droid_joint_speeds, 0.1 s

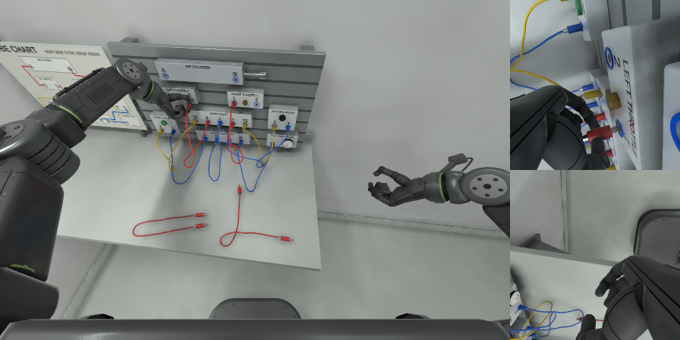R joints -29 66 27 123 97 -61 150, 427 -304 200, 66 74 -15, -20 -2 -98, 15, tips 14 20 91, 14 58 92, 5 37 62, -9 34 55, -18 33 50. L joints 84 35 -83 46 116 -65 117, 710 214 232, 42 -87 -25, 6 -25 97, 2, tips 14 -28 90, 17 -48 92, 5 -38 52, -9 -36 47, -18 -35 43. Torso joints 710. Base. Head 0 52. Camera 129 -1 613, 62 0 -78, 0 -100 0

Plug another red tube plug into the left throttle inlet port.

[0.00, 0.00, 0.00, 0.00, 0.00, 0.00, 0.00, 0.82, 0.000, 0.000, 0.000, 0.000, 0.000, 0.000, 0.000, 0.000, 0.000, 0.000, 0.000, 0.000, 0.000, 0.000, 0.000, 0.01, 0.00, 0.01, -0.03, 0.00, -0.03, -0.03, 1.00, 0.000, 0.000, 0.000, 0.000, 0.000, 0.000, 0.000, 0.000, 0.000, 0.000, 0.000, 0.000, 0.000, 0.000, 0.000, 0.000, 0.000, 0.000, 0.00, 0.00, 0.00]
